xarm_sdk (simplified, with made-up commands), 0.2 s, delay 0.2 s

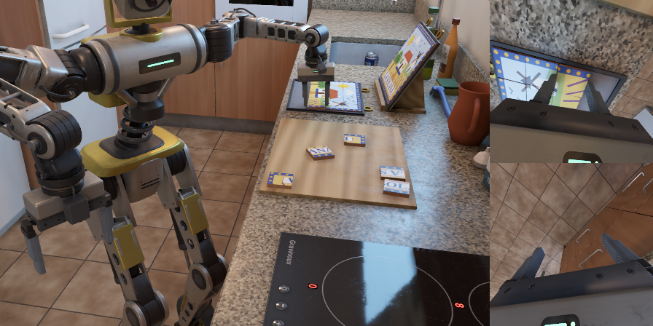R 410 -396 72, 0 0 -100, 0 100 0, 110. L 170 540 25, 6 6 -100, -79 -60 -8, 55. Base. Camera 1072 -652 584, -63 62 -47, 69 72 1
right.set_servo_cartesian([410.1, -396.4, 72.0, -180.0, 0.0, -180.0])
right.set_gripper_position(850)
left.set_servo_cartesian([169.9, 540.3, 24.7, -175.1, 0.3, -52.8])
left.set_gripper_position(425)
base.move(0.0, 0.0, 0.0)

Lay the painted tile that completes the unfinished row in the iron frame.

right.set_servo_cartesian([410.2, -396.5, 72.0, -180.0, 0.0, -180.0])
left.set_servo_cartesian([170.2, 540.5, 24.2, -175.1, 0.2, -52.7])
left.set_gripper_position(518)
